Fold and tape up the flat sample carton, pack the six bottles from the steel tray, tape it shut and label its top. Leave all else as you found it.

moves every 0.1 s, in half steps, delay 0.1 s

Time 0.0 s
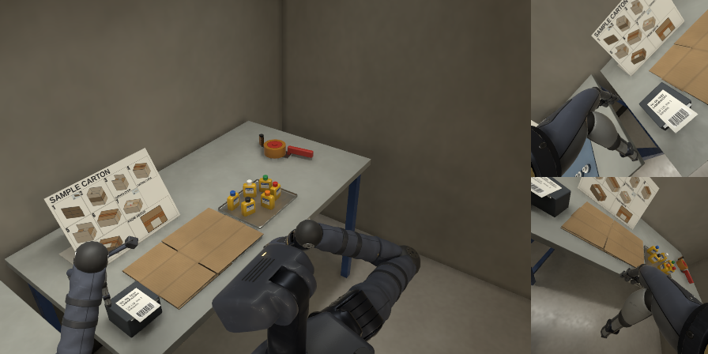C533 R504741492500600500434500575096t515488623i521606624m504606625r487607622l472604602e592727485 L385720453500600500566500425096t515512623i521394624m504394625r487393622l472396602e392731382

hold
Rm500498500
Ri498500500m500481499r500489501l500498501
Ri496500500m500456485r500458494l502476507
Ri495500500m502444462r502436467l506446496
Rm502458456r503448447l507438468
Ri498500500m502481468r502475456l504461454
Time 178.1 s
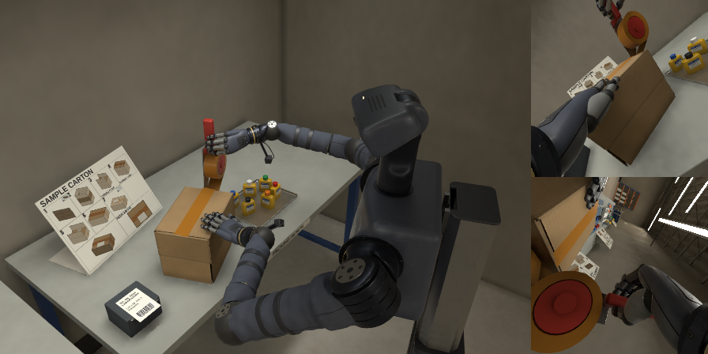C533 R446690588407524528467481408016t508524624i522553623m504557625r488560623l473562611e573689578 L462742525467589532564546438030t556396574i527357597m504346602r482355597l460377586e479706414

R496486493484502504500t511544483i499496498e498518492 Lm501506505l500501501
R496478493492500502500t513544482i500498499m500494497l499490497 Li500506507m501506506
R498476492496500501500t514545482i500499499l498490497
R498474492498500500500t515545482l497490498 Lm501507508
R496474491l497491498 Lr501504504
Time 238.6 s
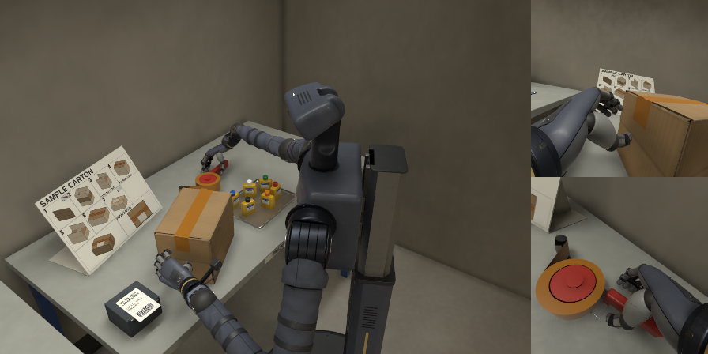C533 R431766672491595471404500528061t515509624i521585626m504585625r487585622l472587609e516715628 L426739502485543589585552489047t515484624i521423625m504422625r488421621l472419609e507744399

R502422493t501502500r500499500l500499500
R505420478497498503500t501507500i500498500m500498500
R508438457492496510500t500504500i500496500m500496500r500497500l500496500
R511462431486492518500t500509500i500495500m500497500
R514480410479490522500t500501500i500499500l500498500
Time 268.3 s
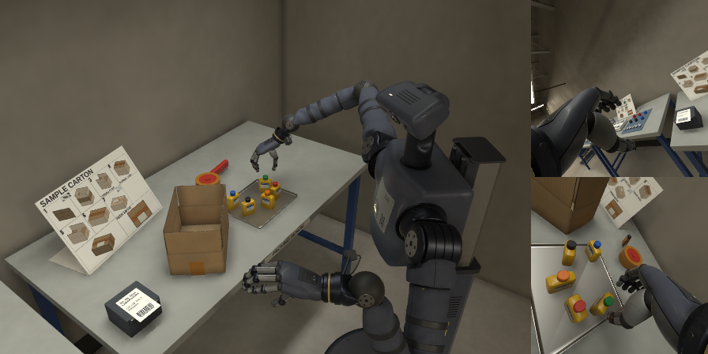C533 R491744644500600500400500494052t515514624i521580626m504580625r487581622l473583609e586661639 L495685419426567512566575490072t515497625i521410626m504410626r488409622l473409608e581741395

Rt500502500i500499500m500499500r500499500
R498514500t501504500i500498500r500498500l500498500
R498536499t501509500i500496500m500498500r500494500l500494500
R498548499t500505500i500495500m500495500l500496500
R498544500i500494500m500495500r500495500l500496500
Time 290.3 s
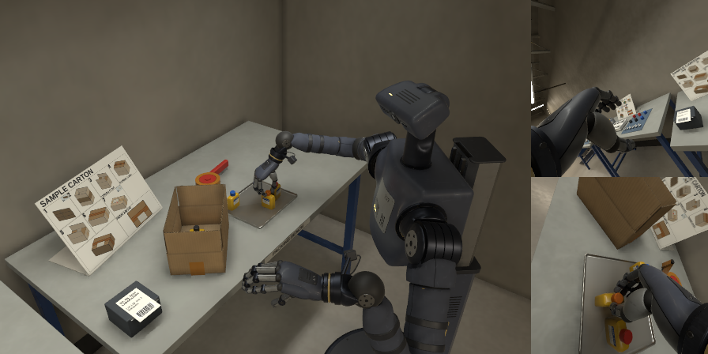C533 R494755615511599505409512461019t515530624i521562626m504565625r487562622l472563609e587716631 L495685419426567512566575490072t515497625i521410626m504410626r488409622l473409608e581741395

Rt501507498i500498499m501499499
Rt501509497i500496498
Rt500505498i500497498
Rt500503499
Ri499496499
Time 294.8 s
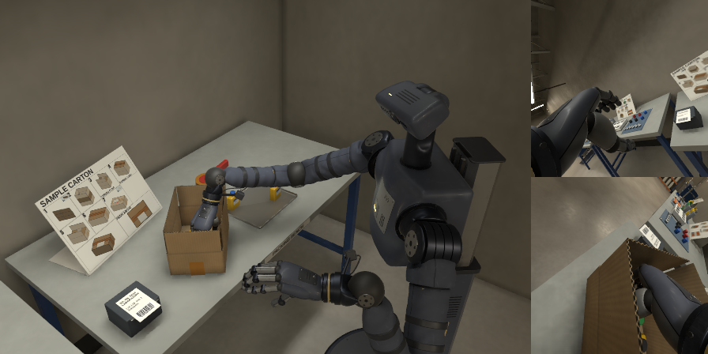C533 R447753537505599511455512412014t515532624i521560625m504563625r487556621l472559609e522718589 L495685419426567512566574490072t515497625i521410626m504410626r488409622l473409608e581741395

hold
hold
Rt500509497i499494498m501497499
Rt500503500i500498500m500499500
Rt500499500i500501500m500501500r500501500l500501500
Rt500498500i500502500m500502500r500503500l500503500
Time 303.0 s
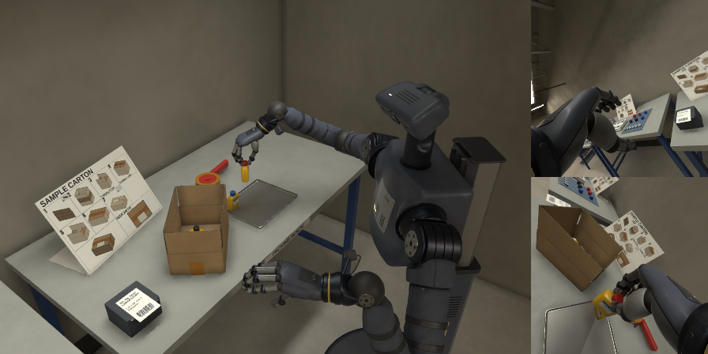C533 R472712604487599496406487470014t515532624i521560625m504562625r487555622l472558609e569708633 L495685419426567512566575490072t515497625i521410626m504410626r488409622l473409608e581741395

R436452444498464500500
R435460438499462502500
R439472437499462502500
R443486438500462502500
R448496443500460502500
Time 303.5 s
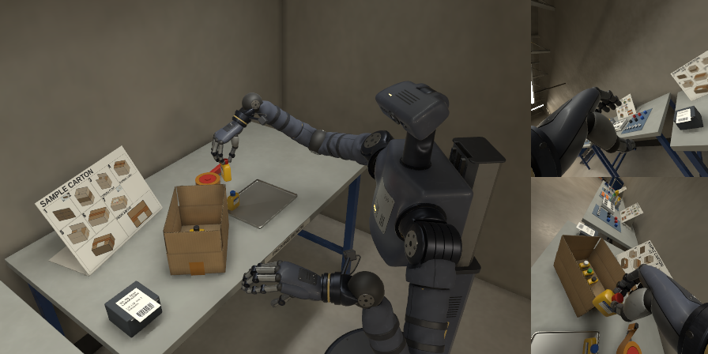C533 R456702589489599492421486440014t515532624i521560625m504563625r487555622l472558609e544704624 L495685419426567512566574490072t515497625i521410626m504410626r488409622l473409608e581741395

R453508444500460502500
R455520443500462500500
R459526444500462500500e451486453
R466526447500462500500
R473528449499462502500
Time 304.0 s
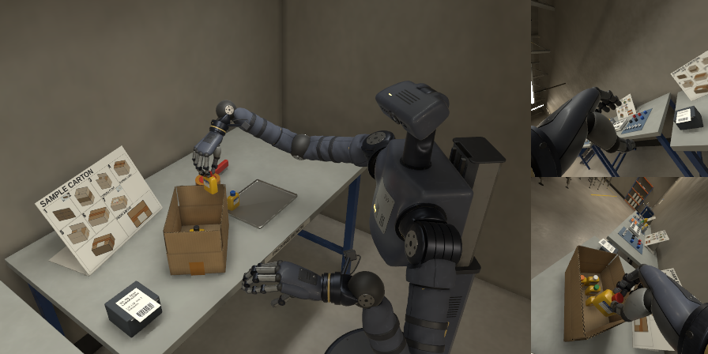C533 R444707573493599489448487416014t515532624i521560625m504563625r487555622l472558609e526701610 L495685419426567512566574490072t515497625i521410626m504410626r488409622l473409608e581741395

R480530447499462502500
R491532447500462500500
R500534444500462500500
R513536445500462502500
R522538449500462502500
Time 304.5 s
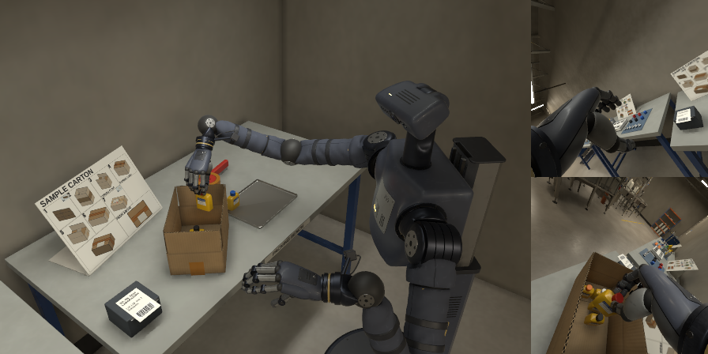C533 R441715559497599486481486403014t515532624i521560625m504563625r487555622l472558609e517699597 L495685419426567512566574490072t515497625i521410626m504410626r488409622l473409608e581741395

R524546457500466500500
R520558466500474498500
R513578478500484500500
R506596490500492500500
R502604500
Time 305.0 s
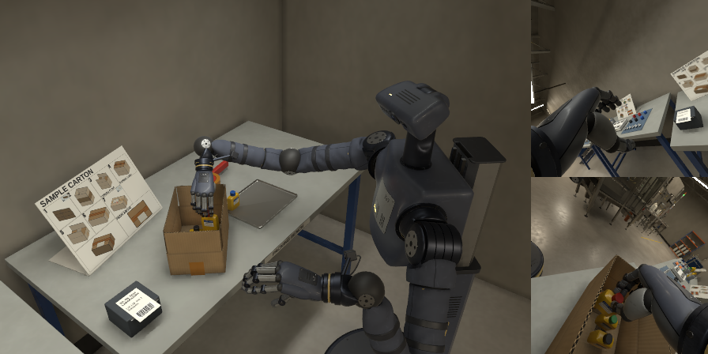C533 R446732549500599486505486401014t515532624i521560625m504563625r487555622l472558609e516705590 L495685419426567512566574490072t515497625i521410626m504410626r488409622l473409608e581741395

R500604500
R502586500
R502560500
R500532500
R500512500
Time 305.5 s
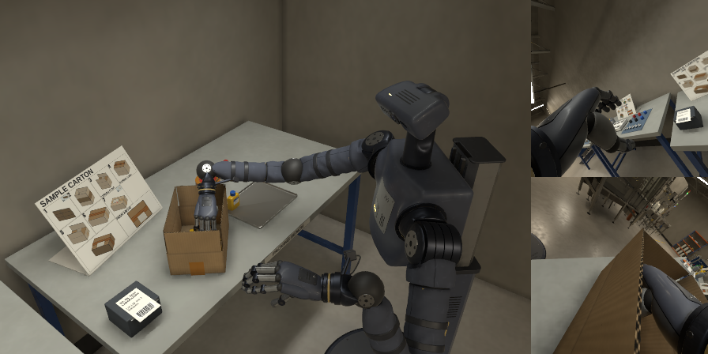C533 R446754550501599486505486401014t515532624i521560625m504563625r487555622l472558609e518714588 L495685419426567512566574490072t515497625i521410626m504410626r488409622l473409608e581741395

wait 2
Rt500508498i500495499m500496499
Rt500502500i500498500m500499500
Rt500499500i500501500m500501500r500501500l500501500
Rt500498500i500502500m500502500r500503500l500503500
Rt500497500i500504500m500504500r500504500l500504500
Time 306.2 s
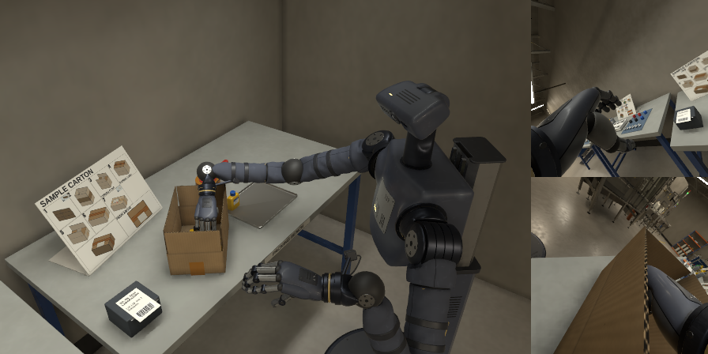C533 R446754549500599486505486401017t515531624i521561626m503564626r487556622l472558609e519714587 L495685419426567512566575490072t515497625i521410626m504410626r488409622l473409608e581741395

Rt500496500i500505500m500505500r500506500l500506500
Rt500495500i500506500m500506500r500509500l500509500
Rm501505500r500510500l500509500
Rm501502500l500507500
hold
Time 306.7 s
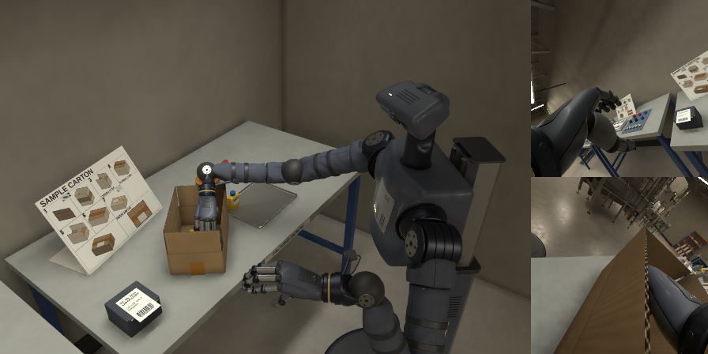C533 R446755550500599486505486401029t515526624i521568626m504571626r487567622l472569609e519714587 L495685419426567512566575490072t515497625i521410626m504410626r488409622l473409608e581741395

R500498500m500499500
hold
R500488500
R500454500
R500416500m500499500e492470518
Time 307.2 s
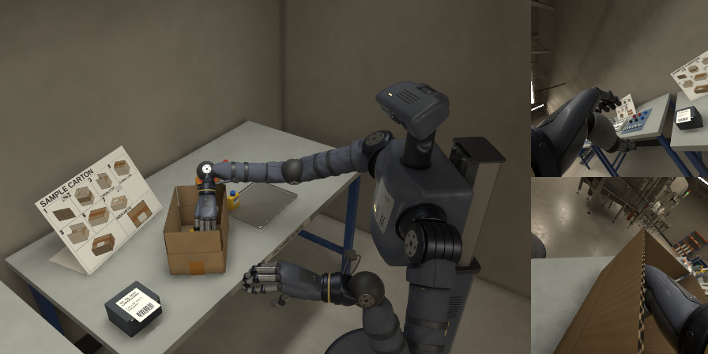C533 R446753550501599486505486401029t515525624i521569626m504570626r487569622l472571609e518714587 L495685419426567512566574490072t515497625i521410626m504410626r488409622l473409608e581741395

R500396502
R501396504502502500500t500499500i500501500m500501500r500501500l500501500
R501410512501506498500m500501500
R498426525503512495500t500496500i500504500m500503500r500504500l500503500
R498446533506522490500l500503500
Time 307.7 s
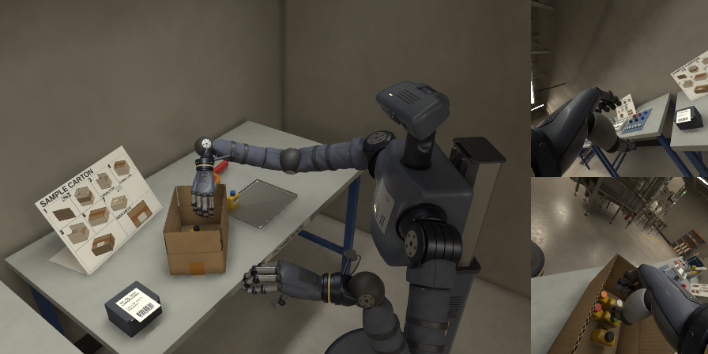C533 R446728551501599487502487401031t515524624i521570626m504570626r487570622l472572609e516705591 L495685419426567512566575490072t515497625i521410626m504410626r488409622l473409608e581741395

R499460535509530487500t500496500i500504500m500504500r500504500l500504500
R498470540509534487500t500496500i500503500m500504500r500503500l500504500
R496474542509534487500t500496500i500504500m500504500r500504500l500504500
R497476546511534487500t500495500i500504500m500504500r500504500l500504500
R499476546511534487500i500504500m500503500r500504500l500503500
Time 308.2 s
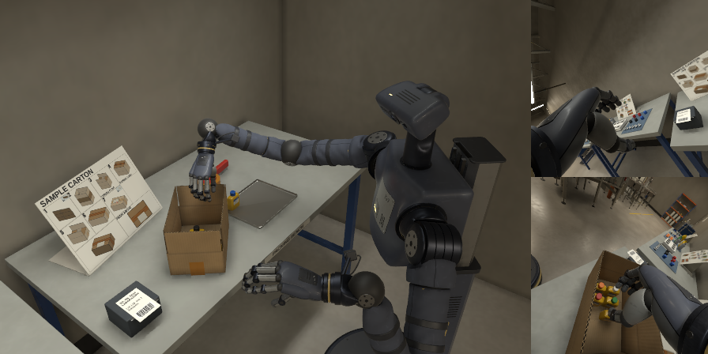C533 R446718562509599494473496404042t514518624i521576626m504576626r487576622l472578609e517700597 L495685419426567512566575490072t515497625i521410626m504410626r488409622l473409608e581741395

R499478546509534487500t501496500i500504500m500504500r500504500l500504500
R499478544509534487500
R499478546510536491500
R501480545509536494500t500499500
R503482545507536496500
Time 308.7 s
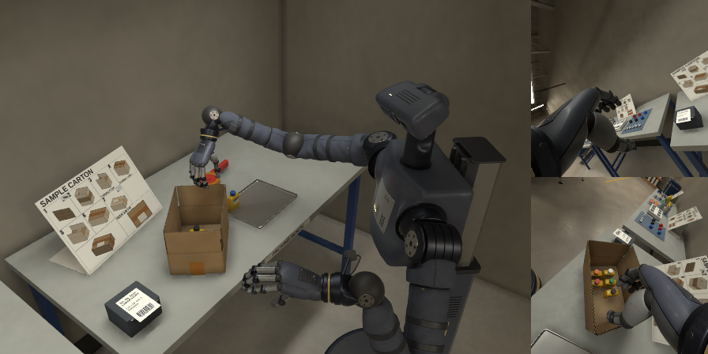C533 R446712574518598498444509418051t515514624i522580626m504580626r487581622l472583609e519695602 L495685419426567512566575490072t515497625i521410626m504410626r488409622l473409608e581741395

R505484544509536496500
R504490542509536494500
R506496542509536494500
R508504539507536496500
R510510539506536500500
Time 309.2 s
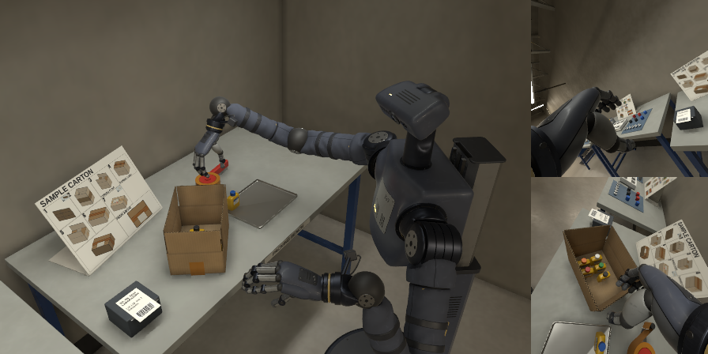C533 R448709586523597499420518442052t515514624i522580626m504580626r487581622l472583609e523694609 L495685419426567512566575490072t515497625i521410626m504410626r488409622l473409608e581741395

R510516539506538500500e536510534
R512522538504538501500
R513526536505536503500
R513532536505536503500
R513536536505538503500
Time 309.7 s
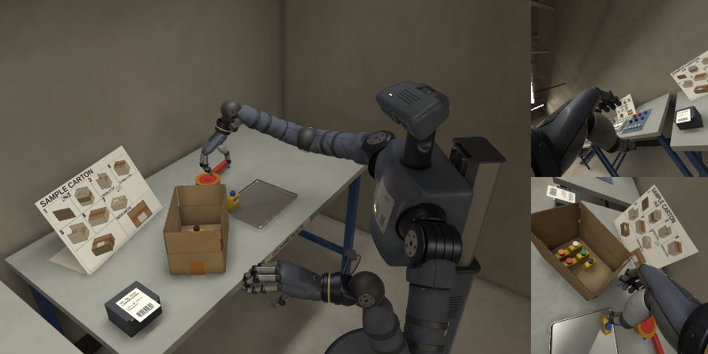C533 R450715596520598496405518473052t515514624i522580626m504580626r487581622l472583609e532697617 L495685419426567512566574490072t515497625i521410626m504410626r488409622l473409608e581741395

R515538535505538503500
R515542533505536505500
R515546533506536507500
R517550533506536509500
R517554533507534511500
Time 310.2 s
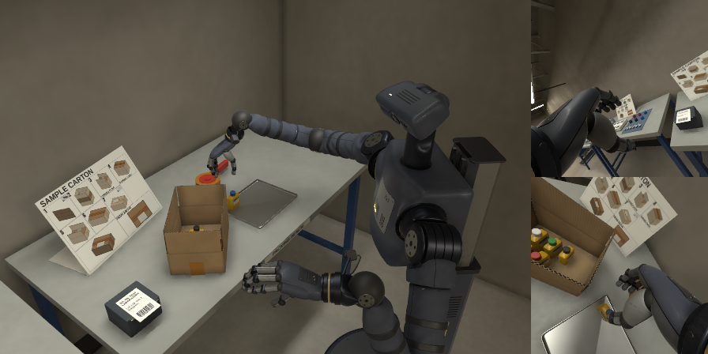C533 R454726605514599494401514508052t515514624i522580626m504580626r487581622l472583609e543702624 L495685419426567512566575490072t515497625i521410626m504410626r488409622l473409608e581741395

R516558531507534513500
R518560529507534513500
R518560529509534512500
R515554525509532510500
R508532515504520507500
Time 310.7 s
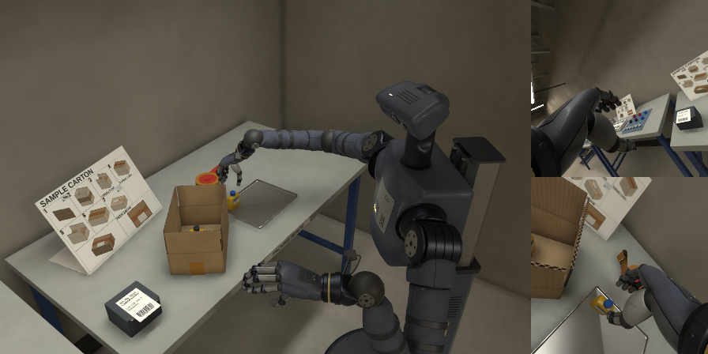C533 R458742614501600499408502539052t515514624i522580626m504580626r487581622l472583609e555706629 L495685419426567512566575490072t515497625i521410626m504410626r488409622l473409608e581741395

hold
R500500500
hold
R500504500t500502500i499499500m500499500r500498500l500498500
R499524502t500506500i499496500m500498500
R499544502t500504500i500495500m500495500r500496500l500497500
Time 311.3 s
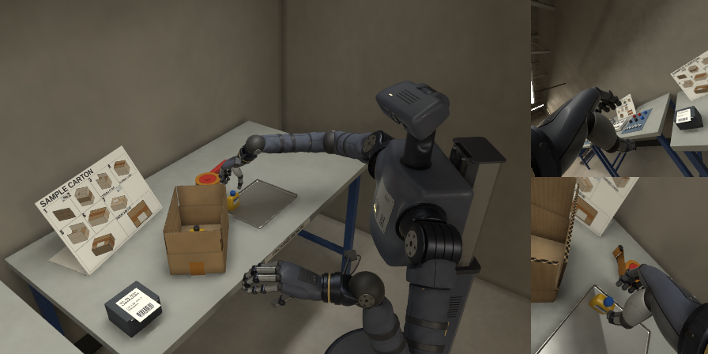C533 R458745615499600500411499545051t515514624i521580626m504580626r487580622l473582609e557707630 L495685419426567512566575490072t515497625i521410626m504410626r488409622l473409608e581741395

R500548500t500505500i500495500m500494500r500495500l500496500
R500540500t500501500i500499500m500499500r500495500l500495500
R500522500t500506499i500496499m500499499
Rt500502500i500498500m500498500
Rt500503500i500496500m500497500
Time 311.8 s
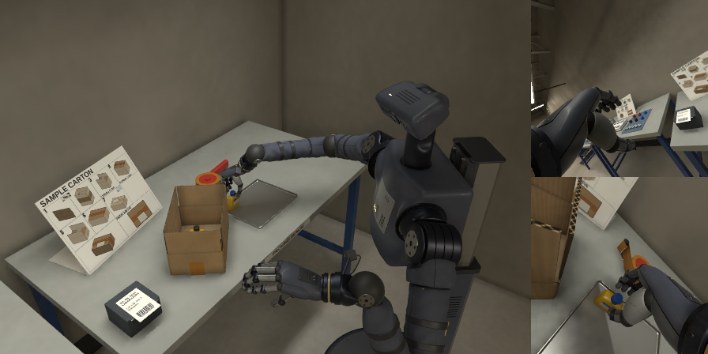C533 R458755615499600500411499545039t515521624i521574625m504575625r487574622l473576609e558710629 L495685419426567512566574490072t515497625i521410626m504410626r488409622l473409608e581741395

Ri500497500m500497500r500495500l500496500
Rt500510500i500489500m500490500r500487500l500488500
Rt500511500i500487500m500488500
Rt500511500m500488500r500494500l500490500
Rt500503500m500494500r501496500l500495500
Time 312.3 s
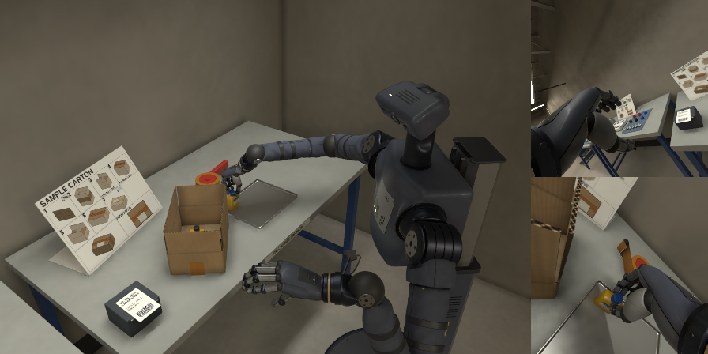C533 R458755615499600500411499545018t515530624i521562626m504564626r487562622l472565609e558710629 L495685419426567512566575490072t515497625i521410626m504410626r488409622l473409608e581741395

Rt500501499i500497499m500500499r500494500l500494500
Rt500507498i500495498m500500499
Rt501510497i500494498m500499499
Rm500498499
Rt501510497i499493498m500497499r500498500l500498500
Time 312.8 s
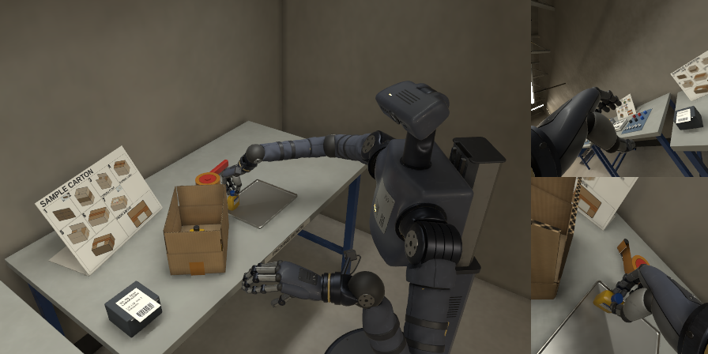C533 R458755615499600500411499545016t515531624i521560626m504562625r487556622l472558609e558710629 L495685419426567512566574490072t515497625i521410626m504410626r488409622l473409608e581741395

Rm500496499
hold
hold
hold
R500462498
R495424497500498498500
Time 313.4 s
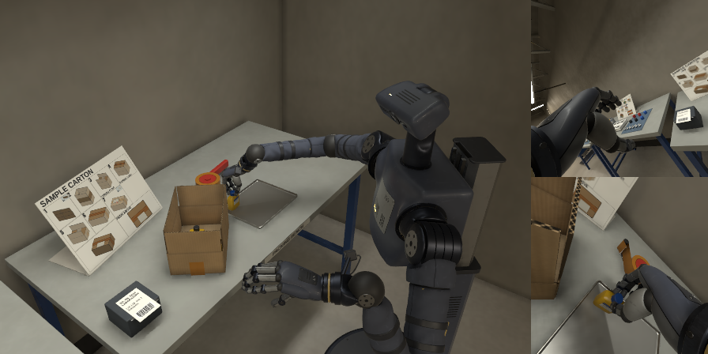C533 R458755615499600500411499545015t515531624i521560626m504561625r487554622l472556609e558710629 L495685419426567512566575490072t515497625i521410626m504410626r488409622l473409608e581741395

R484412494500488500500
R471422485500476500500
R458430480500468500500t502511497i500492497
R451434477500464500500t502513496i500491497
R450438475500462500500m500496498
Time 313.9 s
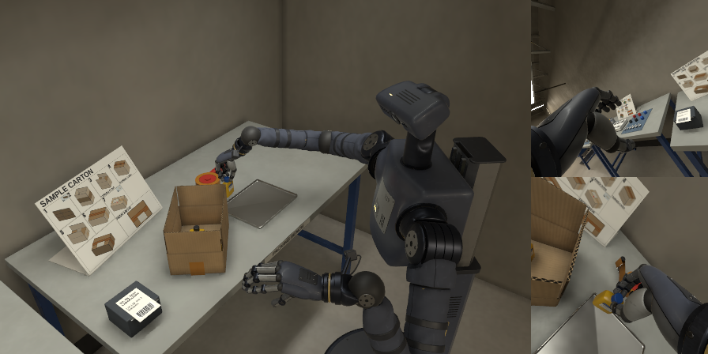C533 R452735612500600500405500531015t515531624i521560626m504561625r487554622l472556609e551706627 L495684419426567512566575490072t515497625i521410626m504410626r488409622l473409608e581741395

R452438475500462500500t502514496
R457440476500462500500i499491497
R461444475500462502500
R466446473500462502500
R472446470500460500500
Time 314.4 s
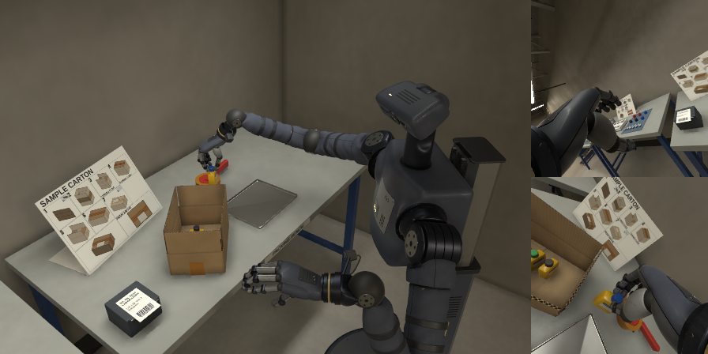C533 R440719606500600500400500496014t515531624i521560626m503561625r487554622l472556609e537701620 L495685419426567512566575490072t515497625i521410626m504410626r488409622l473409608e581741395

R477450467500460500500
R485454465500462502500
R492460467500462502500
R496464466500462500500
R497470464500462500500
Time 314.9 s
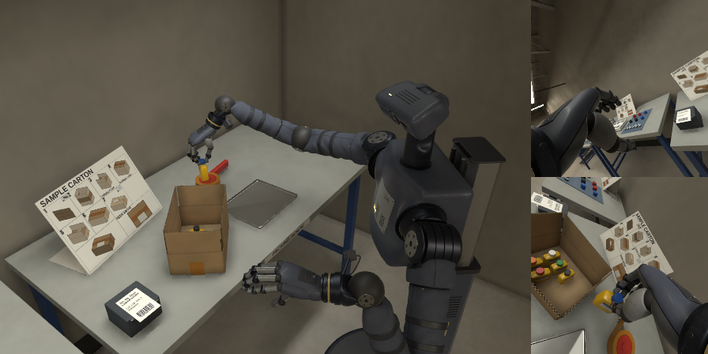C533 R435706597499600500408499460014t515531624i521560626m503561625r487554622l472556609e526694613 L495685419426567512566575490072t515497625i521410626m504410626r488409622l473409608e581741395

R500474459500462500500
R505482453500462500500
R510494448500462500500
R514512449500462500500
R516524450500462500500
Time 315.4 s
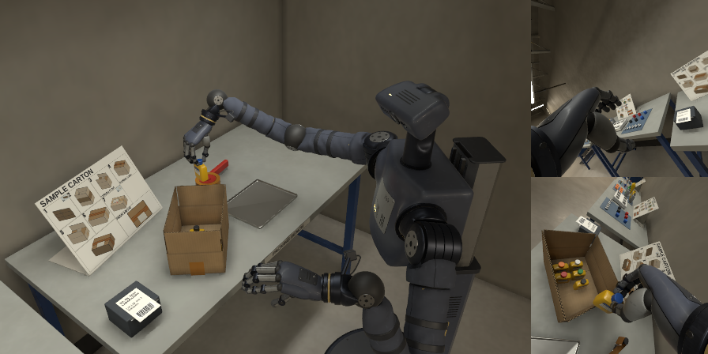C533 R435701586499600500428500431014t515531624i521560626m503561625r487554622l472556609e520690606 L495685419426567512566575490072t515497625i521410626m504410626r488409622l473409608e581741395

R519532452500462498500
R519538454500462498500
R521542453500462500500e498518490
R523546451500462500500
R525550450500462500500
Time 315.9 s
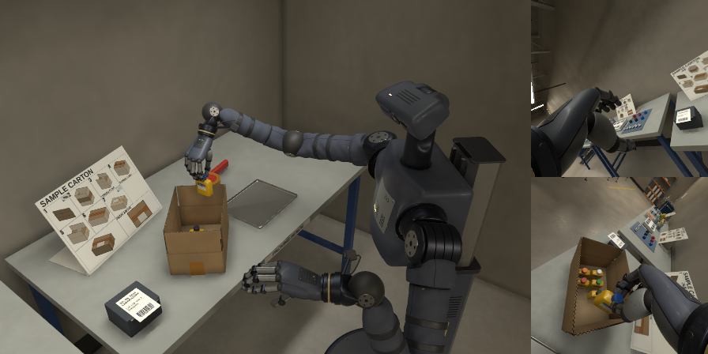C533 R440710573500600500457500410014t515531624i521560626m503561625r487554622l472556609e518694602 L495685419426567512566574490072t515497625i521410626m504410626r488409622l473409608e581741395

R523552451500462500500
R518560458500468500500
R515572469500476498500
R510590483
R503602495500496500500
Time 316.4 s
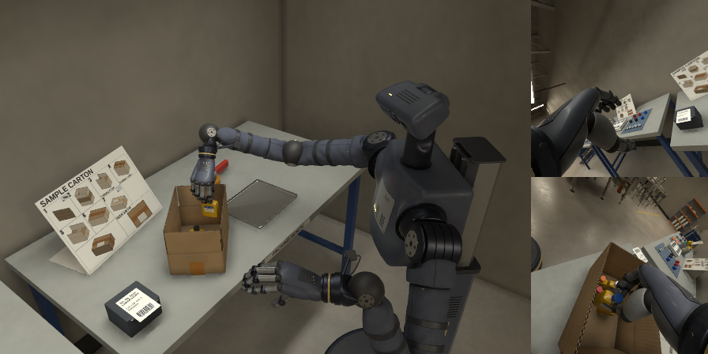C533 R445726561500600500486500401014t515531624i521560626m503561625r487554622l472556609e518702598 L495685419426567512566574490072t515497625i521410626m504410626r488409622l473409608e581741395

R500606502m501495498
R500598500
R500576500
R500550500
R500522500
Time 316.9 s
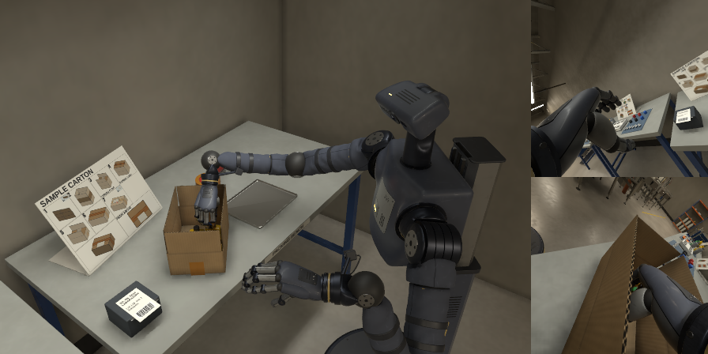C533 R446752561500600500488500401014t515531624i521560626m504561625r487554622l472556609e522713596 L495685419426567512566574490072t515497625i521410626m504410626r488409622l473409608e581741395

hold
hold
R500500502
hold
hold
Rt501507499i499495499m500498499
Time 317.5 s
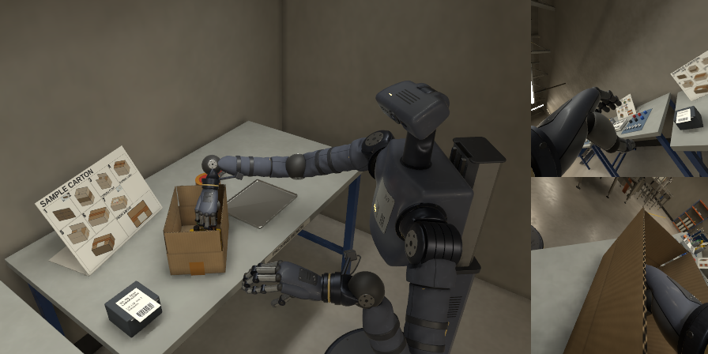C533 R446755561500600500488500401014t515531624i521560626m504561625r487554622l472556609e522714595 L495685419426567512566575490072t515497625i521410626m504410626r488409622l473409608e581741395

Rt500501500i500499500m500499500
Rt500499500i500501500m500502500r500502500l500502500
Rt500498500i500503500m500503500r500503500l500503500
Rt500497500i500504500m500504500r500505500l500505500
Rt500494500i500508500m500506500r500509500l500507500
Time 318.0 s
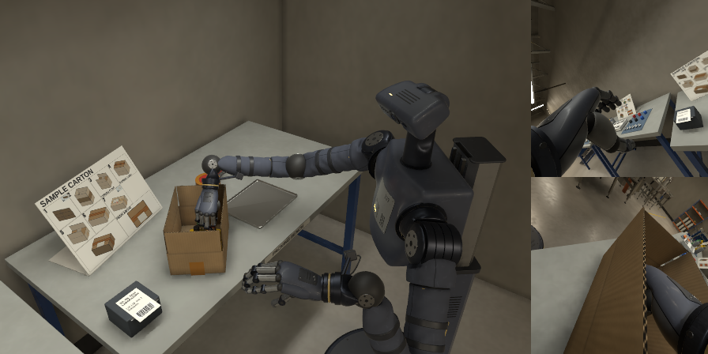C533 R446755561500600500488500401019t515529624i521562626m504563625r487556622l473559609e522714595 L495685419426567512566575490072t515497625i521410626m504410626r488409622l473409608e581741395

Rt500496500r500512500l499512500
Ri500504499l500508500
Rl500507500
hold
hold
hold
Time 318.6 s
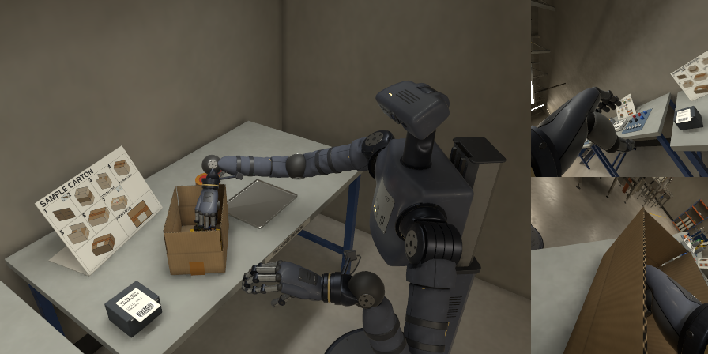C533 R446755561500600500488500401029t515525624i521569625m504569625r487569622l472571609e522714595 L495685419426567512566575490072t515497625i521410626m504410626r488409622l473409608e581741395

R500476500
R500434500
R500402500
R501392498e485456512
R501390498e484450510
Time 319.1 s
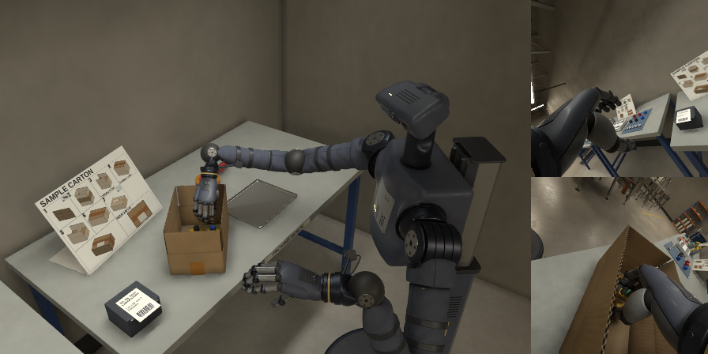C533 R446740561499600500488500401029t515525624i521569625m504569625r487569622l472572609e521710597 L495685419426567512566575490072t515497625i521410626m504410626r488409622l473409608e581741395

R500390500
R500392498
R502398491
R503412481498500500500t500502500i500501500r500497500l500496500 L490502511497504497500t500505500i500495500m500495500r500495500l499495498
R507436469497500503500t500506499i500499500m500499500 L473508532491514488500
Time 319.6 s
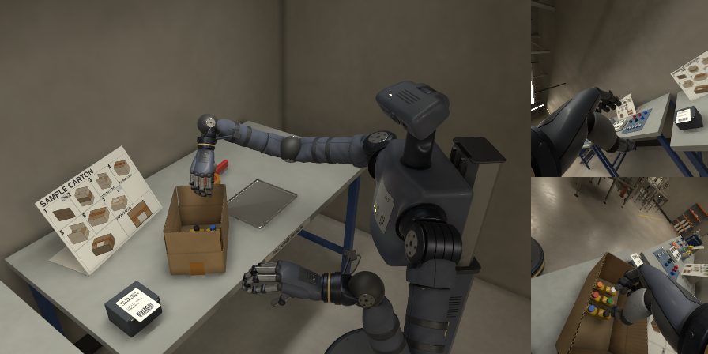C533 R446712559499600500488500401029t515525624i521569625m504569625r487569622l472572609e516696597 L495685419427567512566574490072t515497625i521410626m504410626r488409622l473409608e581741395

R506458457495500505500t500504500i500498500m500497500r500496500l500497500 L456512548485524483500t500508500i500491500m500491500r500492500l500492497
R508472449493498506500t500504500i500496500m500495500r500495500l500495500 L450516556484528479500t500506500i500493500m500493500r500494500l500493497
R508476442495498505500t500503500i500491500r500494500l500494500 L451516558484528479500t500507499i500494499m500492499r500492500l500493496e436450477
R510476440497498505500t500503500i500496500m500495500 L453516557484528479500t500507498i500494498m500493499r500493500l500494497e429454489
R508476440500498502500t500503500i500496500m500495500 L453516557484528479500m500494500r500494500e426456500
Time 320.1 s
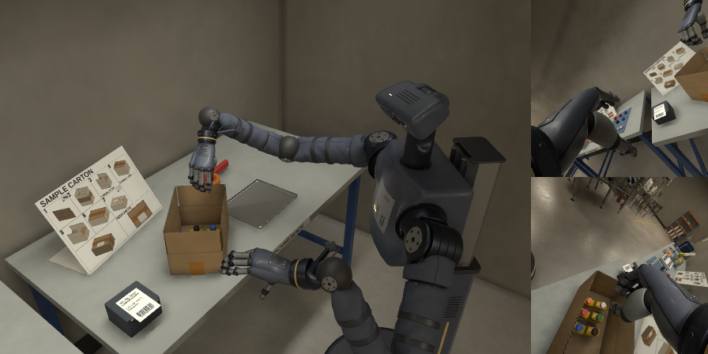C533 R448701546495600496489496401018t515530624i521563625m504564625r487562622l472564610e514694594 L484689433442580516573559465094t515508624i521399626m504398625r487397622l472400604e569730387

R506478443504496499500t500503500i500497500 L451516558484528479500r500497500e422458511
R506478443503494497500i500498500m500500499 L449514558484528479500e419462523
R508478442503496497500t500507498i499496499m500499499 L449516560484528479500
R508476442505496497500t500501500i499500500m500499500 L449516560484528479500
R508478442506494499500t500505498i500498499m500498500 L452516562485528481500
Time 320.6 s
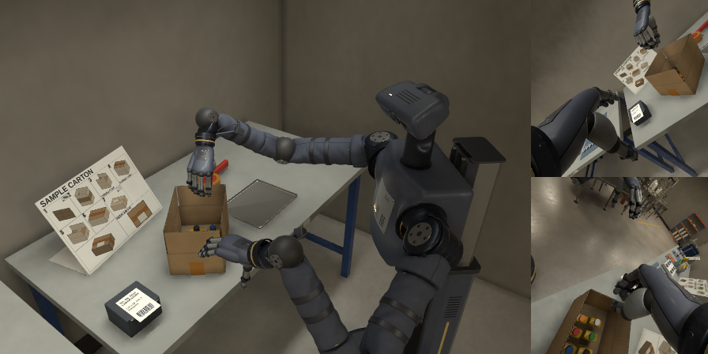C533 R450695531496600499492499400008t515536623i521559625m504560624r487560622l472562609e509691585 L471694448464592516570538439096t515512623i521394624m504393625r487393622l472396602e548719391

R506478443503494497500t501508498i500496499m500497500 L451516560485528481500
R508476440500492498500t500497501i500502501m500501501 L451516560484528479500
R507476438500492498500t500499500i500501500m500501500 L451516560484528479500
R510476440500490498500t499493502i500503501m500502500 L450516562485528481500
R510476442500490498500e490466461 L449516560485528481500
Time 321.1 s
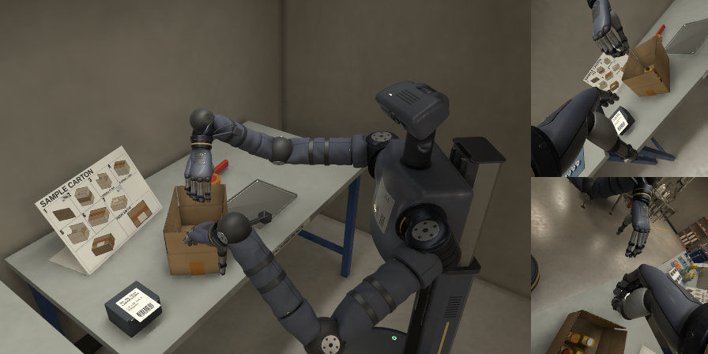C533 R452689515498600501499501400007t516537623i521559625m504559625r487560622l472562609e506685573 L459699464486599508556515419096t515512623i521394624m504393625r487393622l472396602e528708405

R508476442500490498500e494458468 L451516560484526479500
R505480455498492499500 L465514548488520485500
R505490478498496499500e498482490 L484506525
R503498495 L497502503500502500500
hold
